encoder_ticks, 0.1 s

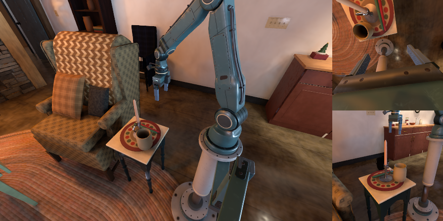R joints 23 19 117 -1 43 -23, 360 -153 972, 2 0 -100, 0 -100 0, 104. Camera 57 423 1377, 33 -70 -63, -90 -43 0
2314,2268,3378,2041,2534,1784,104

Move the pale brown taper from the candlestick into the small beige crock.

2283,2273,3398,2020,2461,1805,64
